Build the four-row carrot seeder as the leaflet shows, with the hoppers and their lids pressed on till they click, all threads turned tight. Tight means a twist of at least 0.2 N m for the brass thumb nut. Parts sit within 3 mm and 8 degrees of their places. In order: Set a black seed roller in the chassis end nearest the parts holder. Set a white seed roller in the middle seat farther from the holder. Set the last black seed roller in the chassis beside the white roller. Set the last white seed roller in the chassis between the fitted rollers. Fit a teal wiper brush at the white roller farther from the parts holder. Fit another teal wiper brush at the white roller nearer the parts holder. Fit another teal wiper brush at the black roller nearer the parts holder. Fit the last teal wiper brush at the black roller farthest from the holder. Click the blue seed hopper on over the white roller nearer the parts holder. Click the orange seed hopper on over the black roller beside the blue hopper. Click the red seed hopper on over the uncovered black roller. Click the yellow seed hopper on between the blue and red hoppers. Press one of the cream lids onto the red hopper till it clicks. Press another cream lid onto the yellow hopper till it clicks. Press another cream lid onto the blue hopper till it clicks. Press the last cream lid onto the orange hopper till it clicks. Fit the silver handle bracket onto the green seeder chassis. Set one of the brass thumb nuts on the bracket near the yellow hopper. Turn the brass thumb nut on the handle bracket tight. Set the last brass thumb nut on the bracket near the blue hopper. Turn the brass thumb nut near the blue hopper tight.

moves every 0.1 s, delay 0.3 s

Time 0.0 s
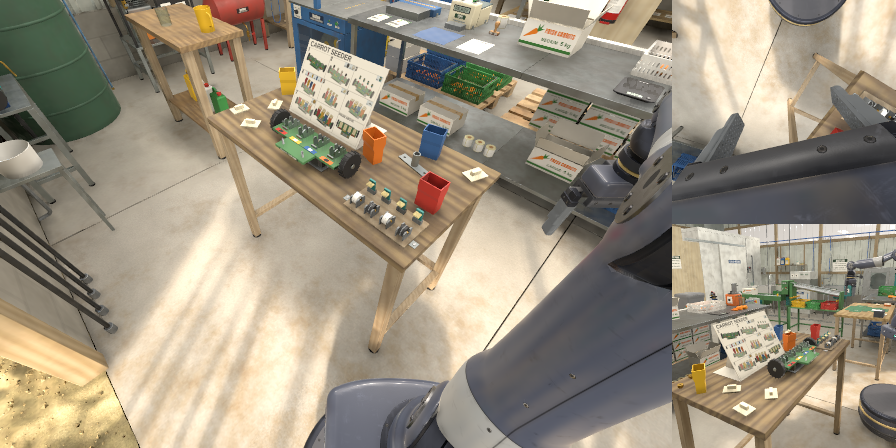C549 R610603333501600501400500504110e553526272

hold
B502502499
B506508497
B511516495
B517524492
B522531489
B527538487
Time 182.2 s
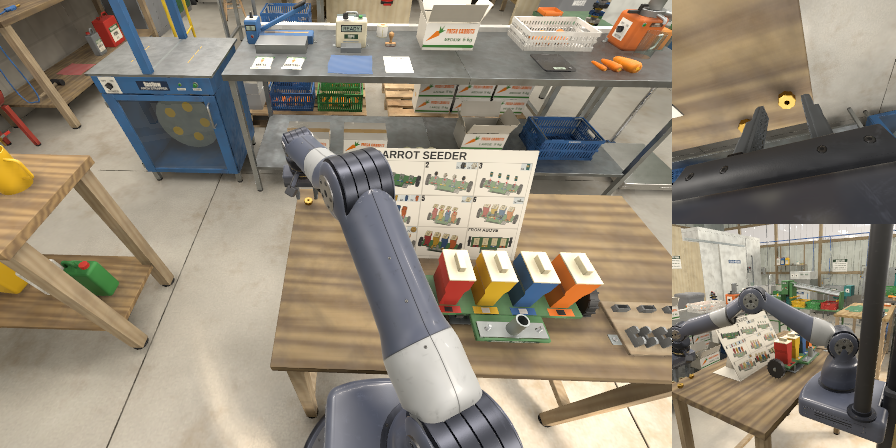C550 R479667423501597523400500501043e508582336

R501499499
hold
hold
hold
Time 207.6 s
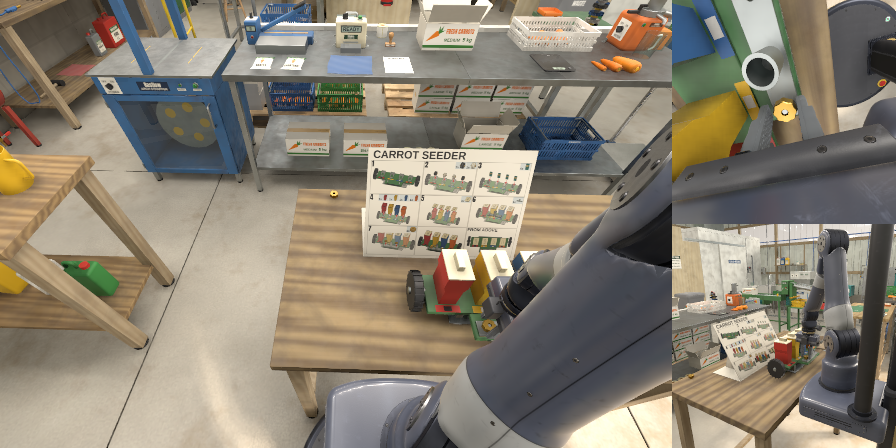C549 R584659314501600508505508400031e556528277

R500500500500504500488
R500500500500523502500
R500500499500543503500
R500500501500553503500
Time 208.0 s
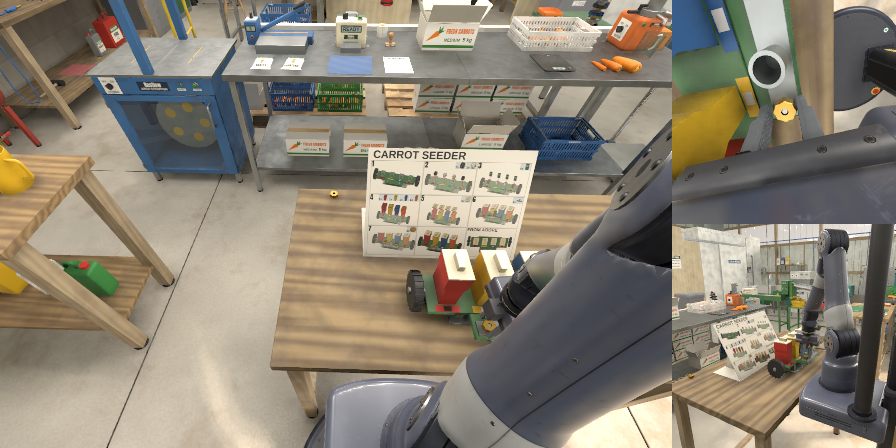C549 R584659314501600508504508400031e556528276

R500500501500554504500
R500499501501555504500
R500499501501555504500
R500499501501555504500
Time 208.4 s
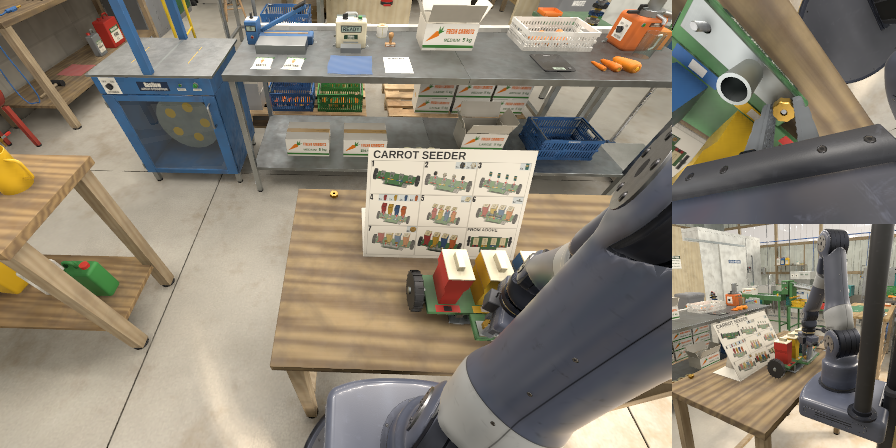C549 R584659313500600507436506423024e556528277

R500499501500554504500
R500499501500555504500
R500499501501556504500
R500499501501555505500
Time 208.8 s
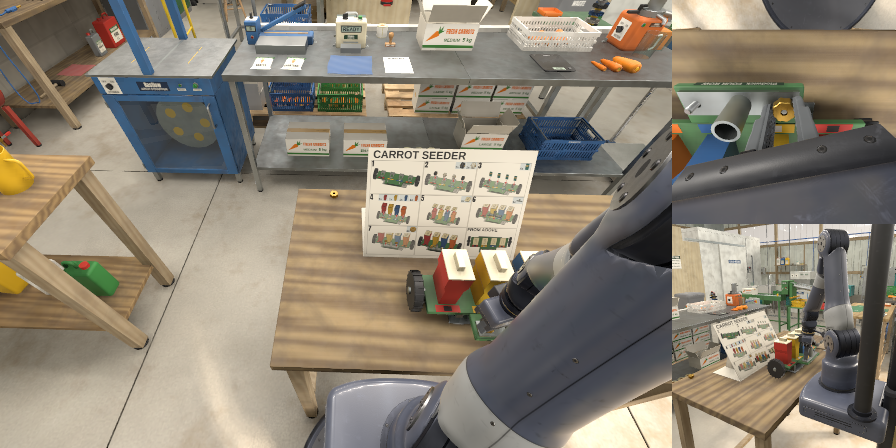C549 R584659313501600507400501495024e556528277

R500500501501555505500
R500500501501555505500
R500500501502554505500
R500500501502554505500
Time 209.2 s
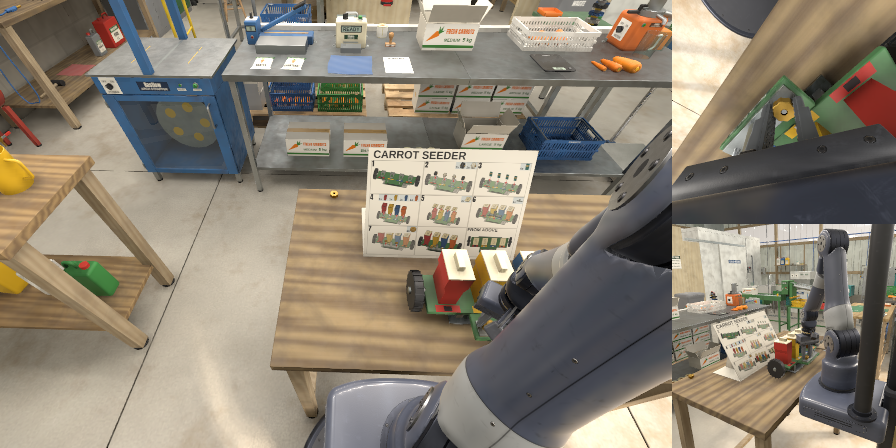C549 R584659313502600507430497571024e556528277

R500500501502551504500
R500499501502532503500
R500499501501508501510
R501499501501479499507
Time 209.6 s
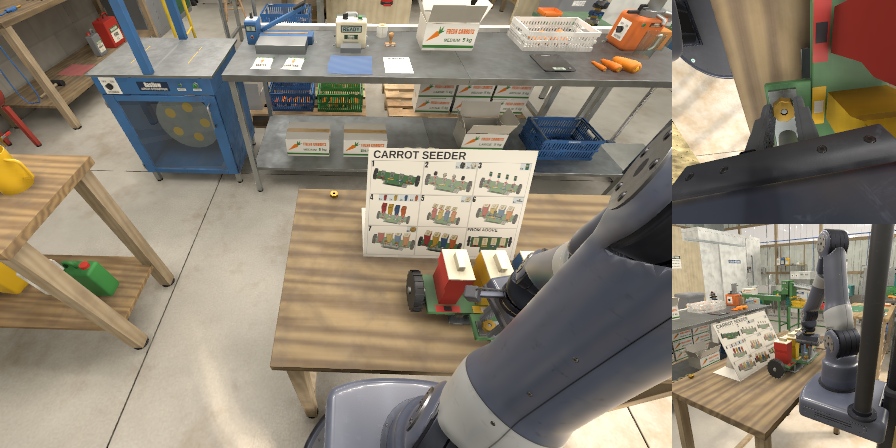C549 R584659313501600507502493600024e556528277

R500500500501456497500
R500500499501447496500
R500500500500445496500
R500500500500445497500
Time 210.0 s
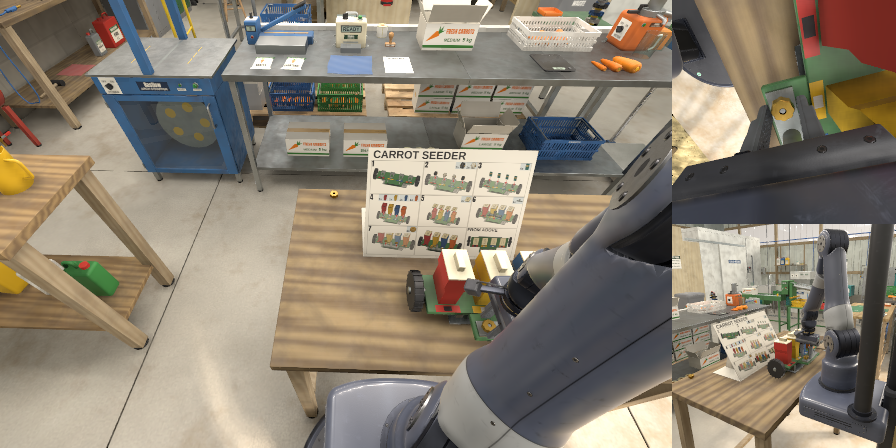C549 R584659314501600507479493597031e556528277

R500500500500446497500
R500500499500446496500
R500500500500445496500
R500500500500446496500
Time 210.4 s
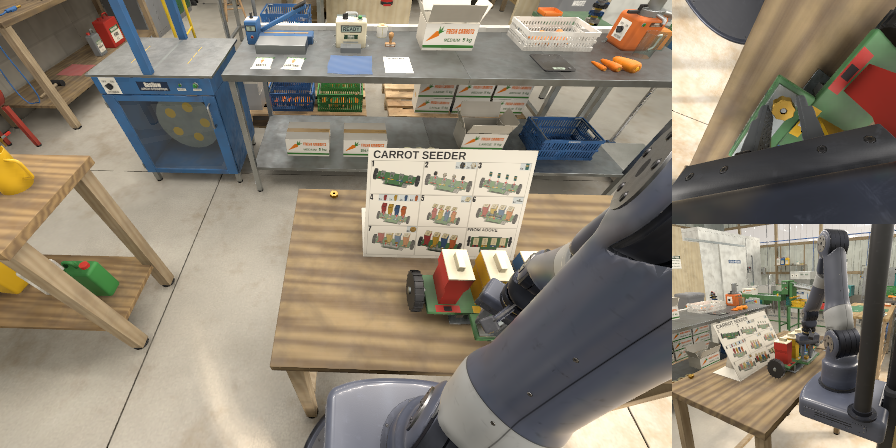C549 R584659314500600508414496550031e556528277

R500500500500445496500
R500499499500446496500
R500499500500445496500
R500500500500445496500
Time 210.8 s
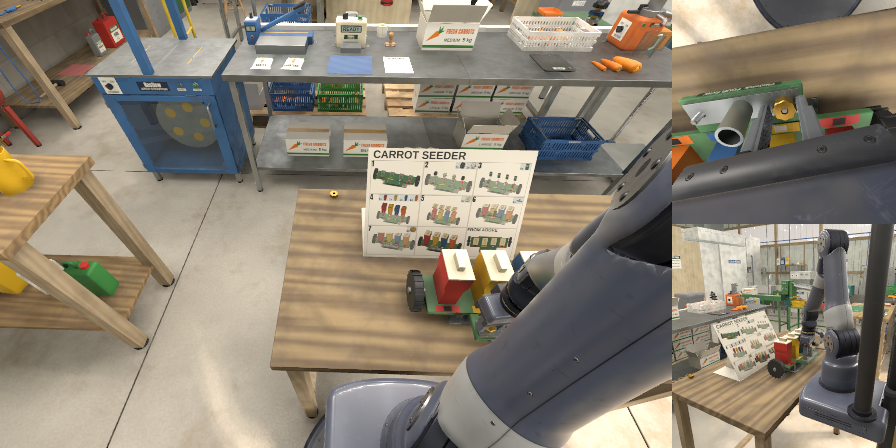C549 R584659314501600508405503470031e556528277

R500500500500446496500
R500500499500446496500
R500500499500449496500
R500500500500469498500
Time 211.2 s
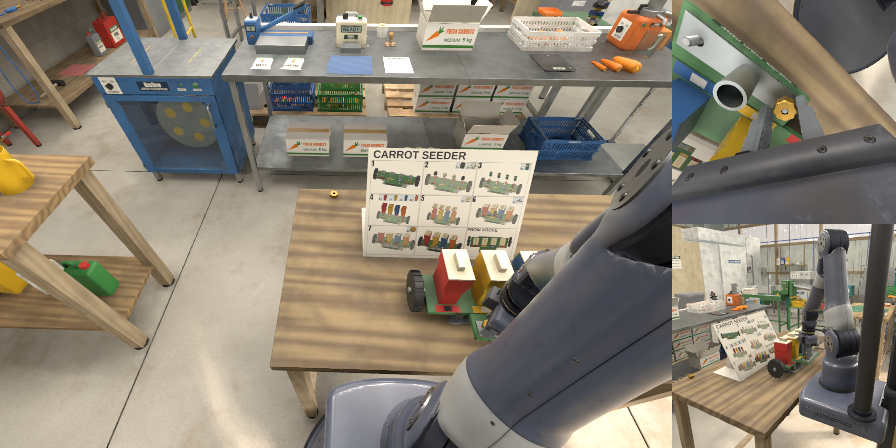C549 R584659314501600508458507409031e556528276

R500499500500492500488
R500500500500522502500
R500500500500544503500
R500500501500553503500
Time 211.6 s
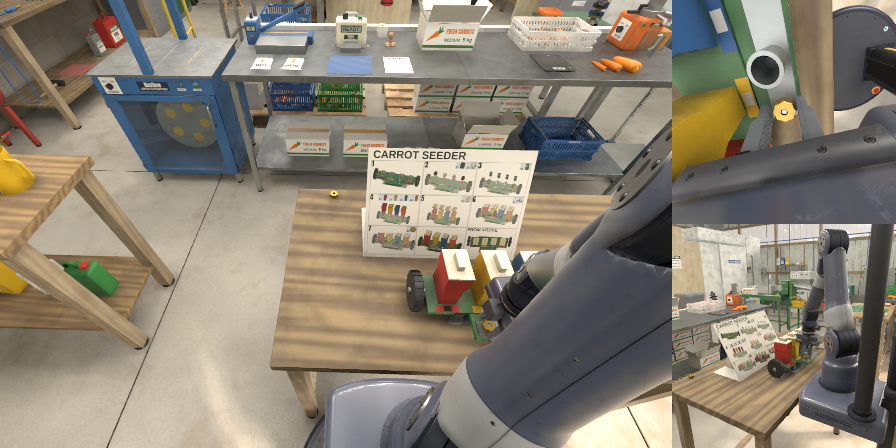C549 R584659313500600508505508400030e556528276

R500500501501555504500
R500500501501554504500
R500500501500555504500
R500500501500556504500
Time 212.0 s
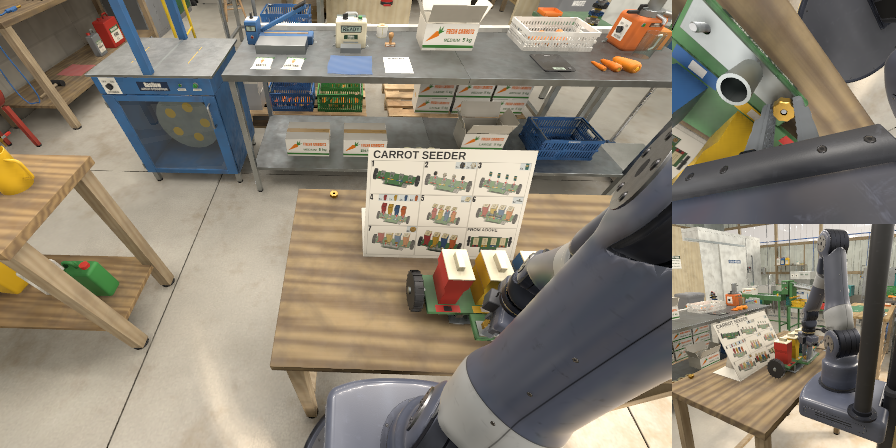C549 R584659313500600507436506423024e556528277

R500500501501556504500
R500499501501555504500
R500499501500555504500
R500499501500554505500
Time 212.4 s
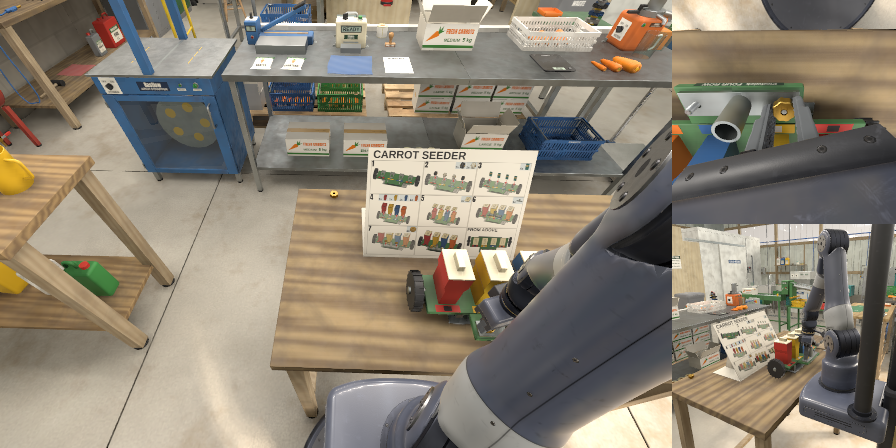C549 R584659313501600508400501495024e556528276

R500499501501555505500
R501499501501555505500
R501499501502555505500
R500499501502555505500
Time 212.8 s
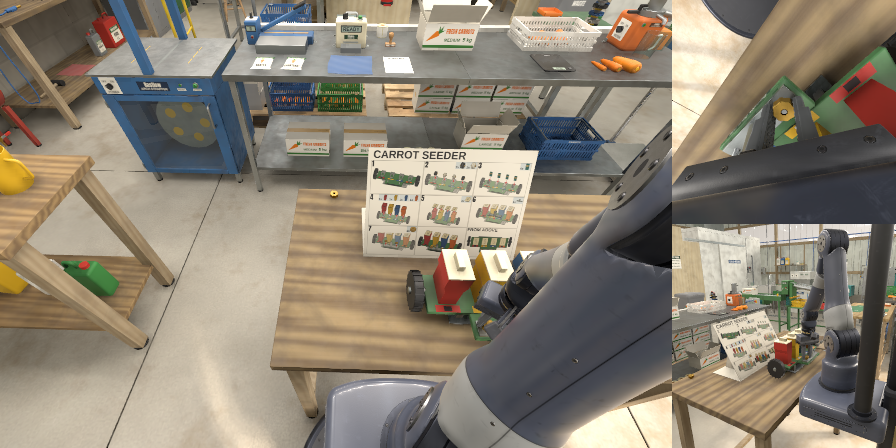C549 R584659313502600507429497571024e556528277

R500499501502551504500
R500499501501532502500
R500499501501507501510
R501499501502478499507
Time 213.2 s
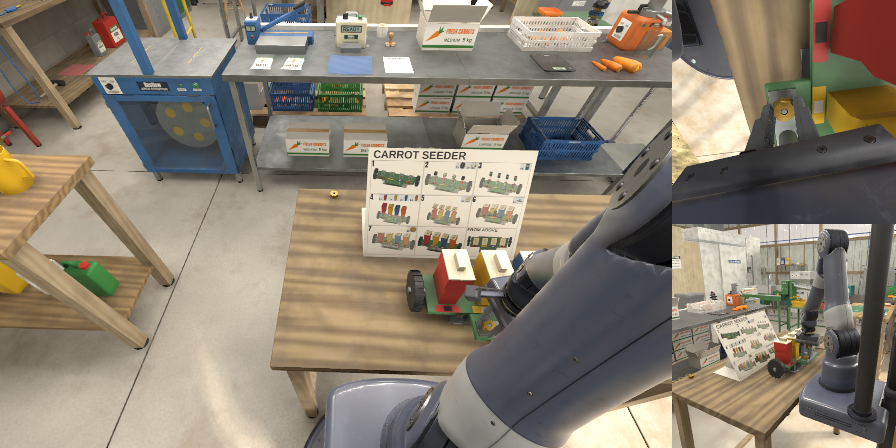C549 R584659313501600507503493600024e556528277

R500500500501456497500
R499500499500447496500
R500500499500446496500
R500500500500445496500
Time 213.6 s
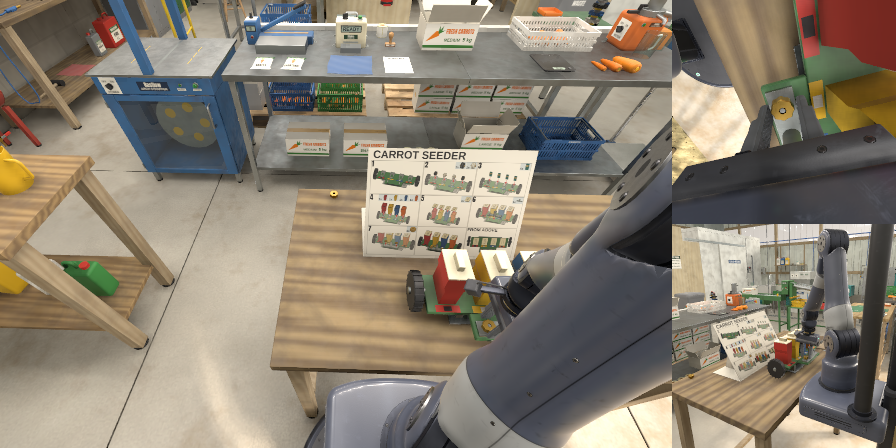C549 R584659314501600508478493597031e556528276

R500500500500445496500
R500500500500445496500
R500500500500446496500
R500500500500445496500
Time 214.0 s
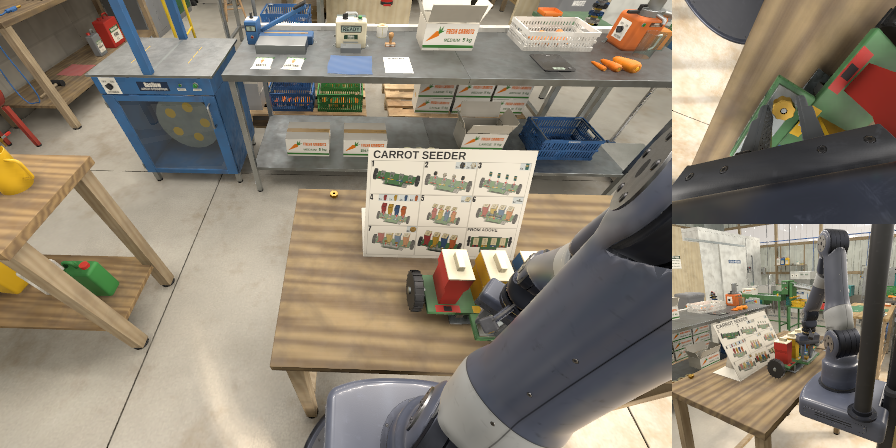C549 R584659314501600508413497549031e556528276

R500500500499445496500
R500500499499445496500
R500500499500445496500
R500499500500446496500
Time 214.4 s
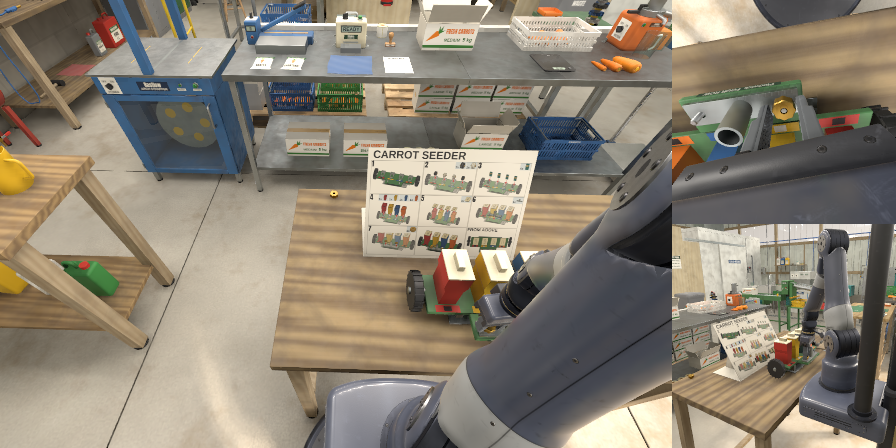C549 R584659314501600508405503470031e556528277

R500499500500446496500
R500500500500445496500
R500500500500449497500
R500500500500469498500
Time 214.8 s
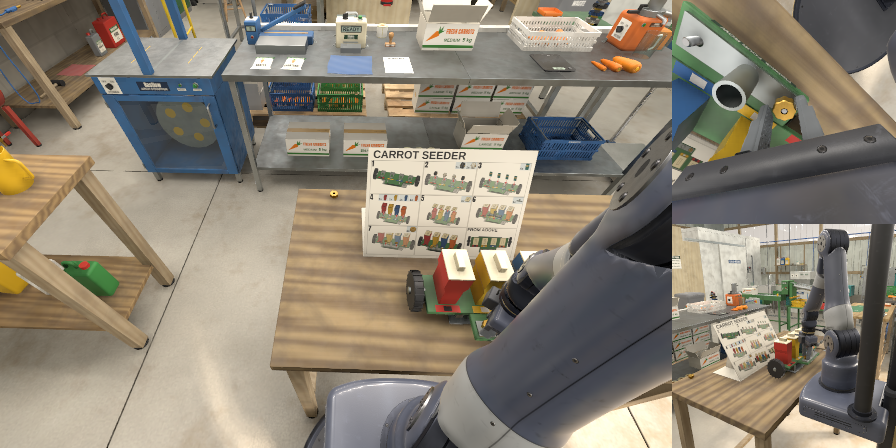C549 R584659314501600508459507409031e556528276

hold
hold
hold
R501500500500523502488
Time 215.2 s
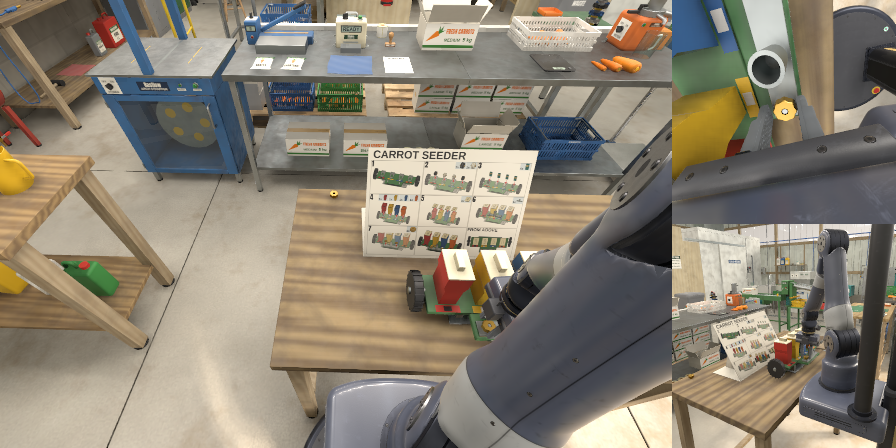C549 R584659314501600508507508401031e556528276

R501500500500546503500
R500500499500553504500
R500499501500554504500
R500499501500555504500
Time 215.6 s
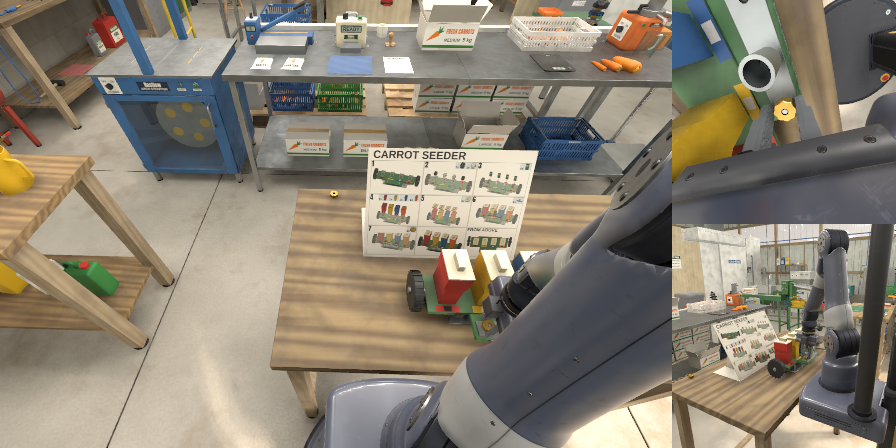C549 R584659313501600508472507404025e556528277

R500499501501555503500
R500499501501554503500
R500499501501555504500
R500499501501554505500
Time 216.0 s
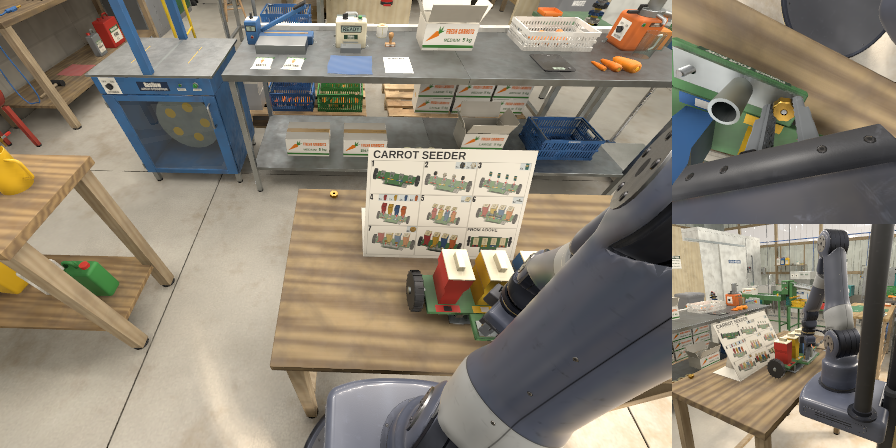C549 R584659313501600507410504456024e556528277

R500499501501554505500
R501499501500556505500
R501499501500556505500
R501499501501554505500
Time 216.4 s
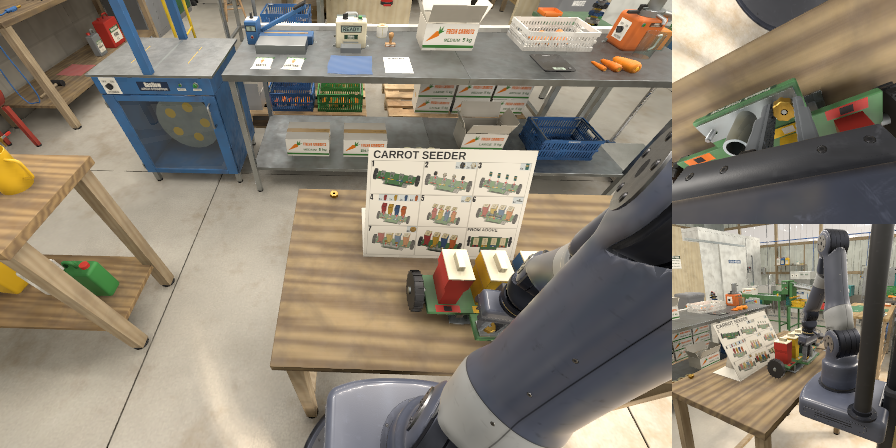C549 R584659313501600508407498536024e556528276

R501499501502555504500
R501499501502555504500
R501499501501551504500
R501499501501533503500
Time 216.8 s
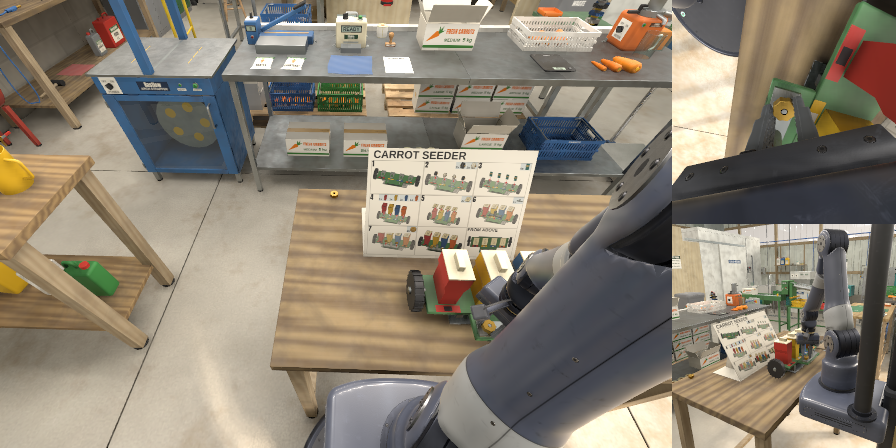C549 R584659313501600507464494593024e556528277

R501499501502507501510
R501499501502479498507
R500500500501456497500
R499500500500447497500
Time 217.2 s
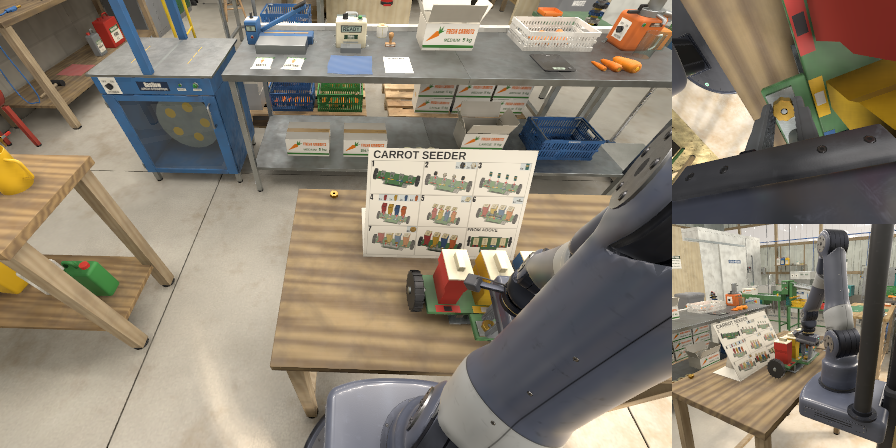C549 R584659313500600507511493599027e556528277

R500500500500445496500
R500500500501446496500
R500500499500446496500
R500500499500446496500
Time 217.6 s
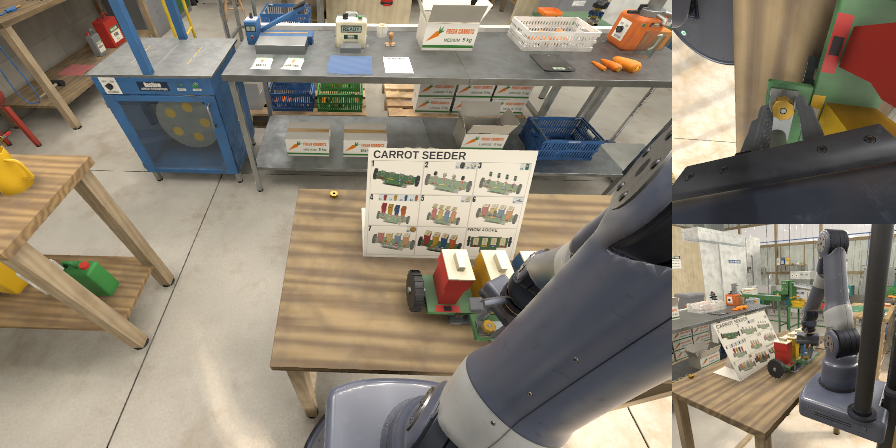C549 R584659314501600507440494580031e556528277

R500500500500445496500
R500499500500446496500
R500499500500445496500
R500500500500446496500
